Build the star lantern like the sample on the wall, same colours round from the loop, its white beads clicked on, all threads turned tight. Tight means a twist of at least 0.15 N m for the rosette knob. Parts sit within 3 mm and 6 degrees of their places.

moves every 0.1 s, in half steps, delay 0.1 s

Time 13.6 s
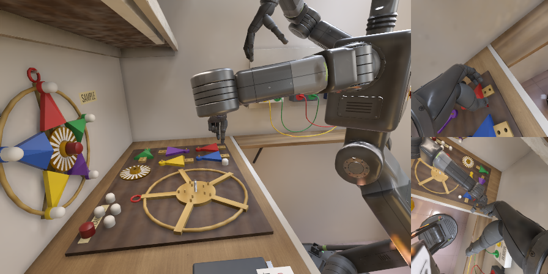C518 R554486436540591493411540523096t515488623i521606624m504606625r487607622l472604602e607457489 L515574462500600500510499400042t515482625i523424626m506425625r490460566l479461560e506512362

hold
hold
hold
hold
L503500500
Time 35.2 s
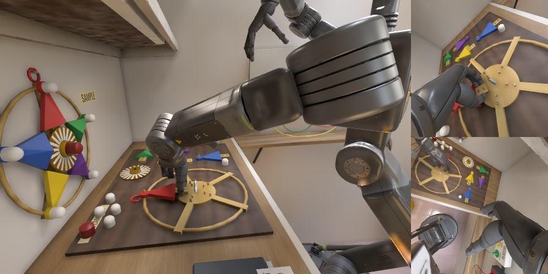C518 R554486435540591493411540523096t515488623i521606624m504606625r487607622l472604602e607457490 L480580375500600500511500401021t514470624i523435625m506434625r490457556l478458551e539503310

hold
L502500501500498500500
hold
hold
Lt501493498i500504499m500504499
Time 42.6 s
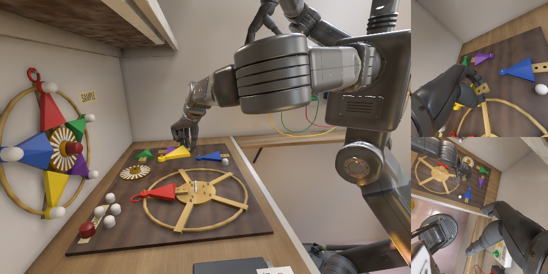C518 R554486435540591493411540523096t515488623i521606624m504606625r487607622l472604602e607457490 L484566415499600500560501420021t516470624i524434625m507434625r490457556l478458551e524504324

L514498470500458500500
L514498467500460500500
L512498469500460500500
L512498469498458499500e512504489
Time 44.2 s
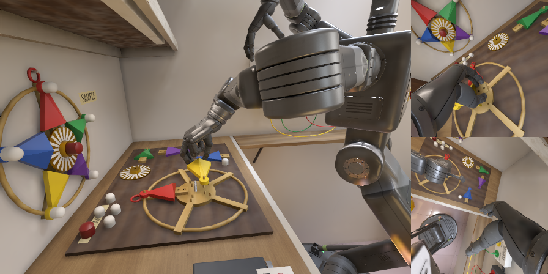C518 R554486435540591493411540523096t515488623i521606624m504606625r487607622l472604602e607457489 L493565389499600500597500523021t516470624i524434625m507434625r490457556l478458551e530504317

L511498470499460502500e497500503
L512498469499458502500e497500503
L512500469500458500500e497500503
L512500469498458499500e499500502
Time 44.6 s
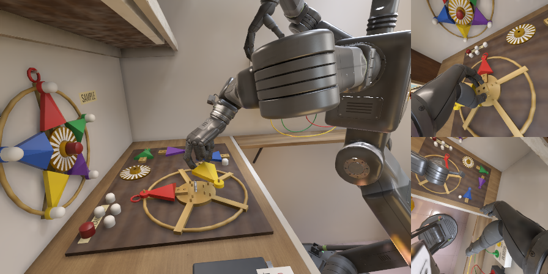C518 R554486435540591493411540523096t515488623i521606624m504606625r487607622l472604602e607457489 L495565382499600500587501549021t516470624i524434625m507434625r490457556l478458551e530504318

L511500470498460499500e499500502
L511498470500460500500e500500500
L511500470500460500500e501500498
L513502472500462500500e503500497
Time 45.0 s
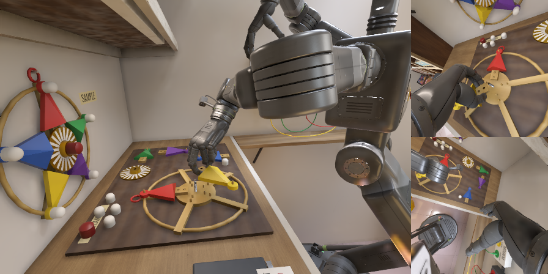C518 R554486435540591493411540523096t515488623i521606624m504606625r487607622l472604602e607457489 L497566376499600500570501572021t516470624i524434625m507434625r490457556l478458551e529504318

L510512475498466499500e501500498
L508522481498474499500e502500501
L504532488500484500500e497502503
L504536495500492500500
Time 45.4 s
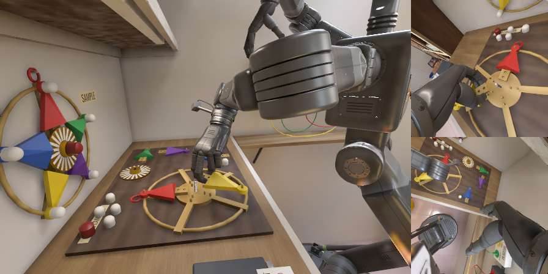C518 R554486435540591493411540523096t515488623i521606624m504606625r487607622l472604602e607457489 L499569371500600500553500585021t516470624i524434625m507434625r490457556l478458551e529504319

L503534500500496500500
L502524501
L502514501
hold
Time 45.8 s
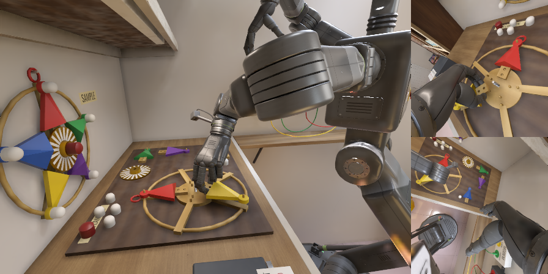C518 R554486435540591493411540523096t515488623i521606624m504606625r487607622l472604602e607457489 L499576370500600500550500586021t516470624i524434625m507434625r490457556l478458551e528505320

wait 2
L500498503
L501500506
L501504506
L501508506
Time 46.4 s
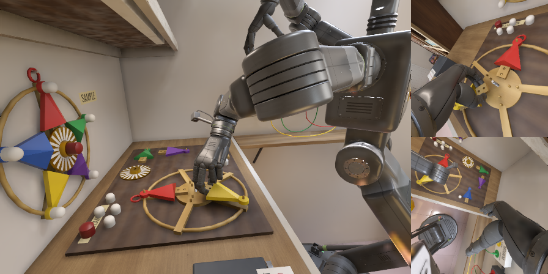C518 R554486435540591493411540523096t515488623i521606624m504606625r487607622l472604602e607457489 L499576370500600500550500586021t516470624i524434625m507434625r490457556l478458551e527505320

L502510504
L502510504
L502510501
L502510501
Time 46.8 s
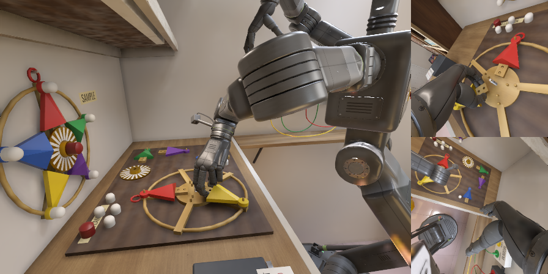C518 R554486435540591493411540523096t515488623i521606624m504606625r487607622l472604602e607457489 L499578371500600500550500586021t516470624i524434625m507434625r490457556l478458551e526505321

L502508501
L502508501
Lt501486496m499509496
L502504501
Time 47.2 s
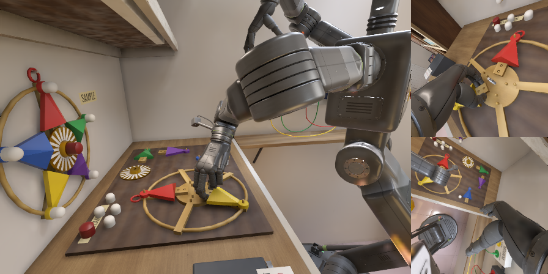C518 R554486435540591493411540523096t515488623i521606624m504606625r487607622l472604602e607457489 L499580371500600500550500586020t515470624i524434625m507434625r490457556l478458551e526505322

hold
hold
L500498503500500500500
hold
hold
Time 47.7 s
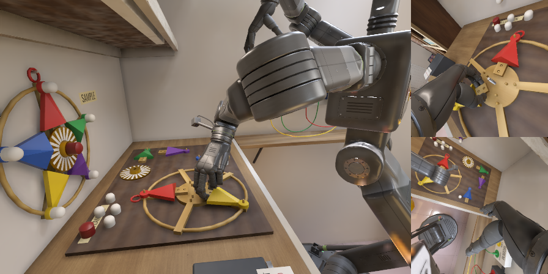C518 R554486435540591493411540523096t515488623i521606624m504606625r487607622l472604602e607457489 L499580371499600500550500586020t515470624i524435625m506435624r490457556l478458551e526505322

L502498501
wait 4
Lt501489497i499506498m500506498
Lt500496499i500502499m500502499
Lt500501500i500499500m500499500
Lt500501500i500499500m500499500
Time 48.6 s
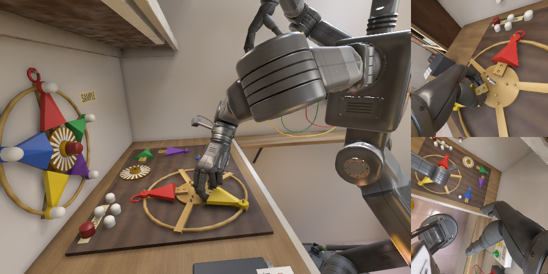C518 R554486435540591493411540523096t515488623i521606624m504606625r487607622l472604602e607457489 L499580371499600500550500586021t516471624i523434625m506434624r490457556l478458551e526505322

Lt500502500i500498500m500499500
Lt500502500i500498500m500498500
Lt500502500i500497500m500497500
Lt500502500i500499500
Lt500502500m500500499
L502492501t500502500m500501500
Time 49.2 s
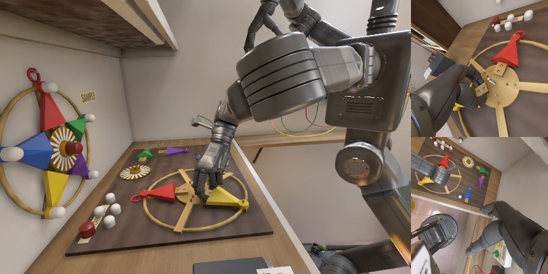C518 R554486435540591493411540523096t515488623i521606624m504606625r487607622l472604602e607457489 L499580371499600500550500586028t515474624i524430625m506430625r490457556l478458551e526505322

L502484501498500499500t500502500
L499470504r500501502l500501502
L495460509500502500500i500499500m500499500r500501504l501502503
L484454520500506500500r500503505l501502506
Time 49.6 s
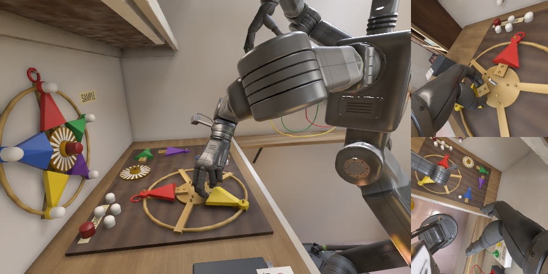C518 R554486435540591493411540523096t515488623i521606624m504606625r487607622l472604602e607457489 L499578371500600500550500586030t515476624i524431625m506431625r490458556l478458551e526505321

L468452533500514500500r500501506l500501503
L446458554500522500500
L429468571500528500500r500499503l500500502
L418480585500534500500r500500502
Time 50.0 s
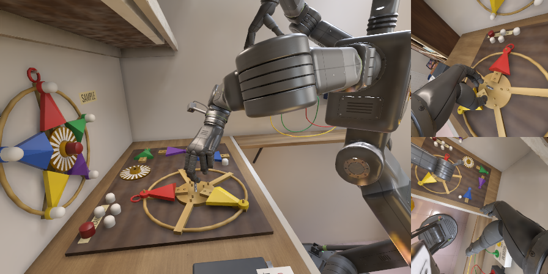C518 R554486435540591493411540523096t515488623i521606624m504606625r487607622l472604602e607457489 L492569377500600500558500582031t515476624i524430625m506430625r490460563l478460556e524504324

L413488591500538500500r500500502
L409496593500538500500t500501500l501500502
L406498593500538500500e459494570
L409500593502538501500
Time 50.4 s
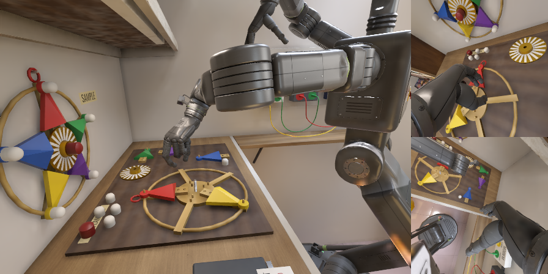C518 R554486435540591493411540523096t515488623i521606624m504606625r487607622l472604602e607457489 L475566395501600500576499565031t515476624i524430625m506430625r490460566l478460558e515505337

L407498595500540503500
L410498592502540501500
L407498592502540501500
L408500590502538501500e477502585
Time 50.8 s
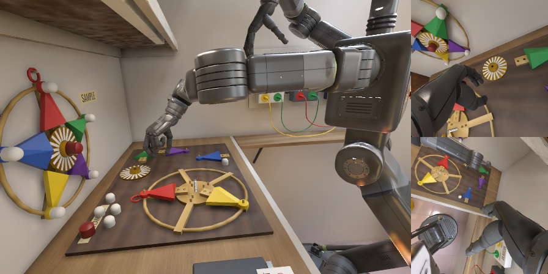C518 R554486436540591493411540523096t515488623i521606624m504606625r487607622l472604602e607457489 L456567413502600500591499542032t515477624i524430625m506430625r490459566l479460559e508504352

L412504589500536503500e481502590
L424508577500532503500
L439518562500526503500
L460524540502518501500
